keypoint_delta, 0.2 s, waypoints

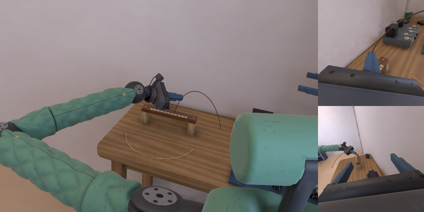R 589 468 1094, -81 7 58, 57 -12 81, 110. L 129 618 1190, 89 25 37, 26 40 -88, 0. Camera 780, 3 49 87, 100 -7 0

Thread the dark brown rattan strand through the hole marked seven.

R500500500500500500500499499 L500506500
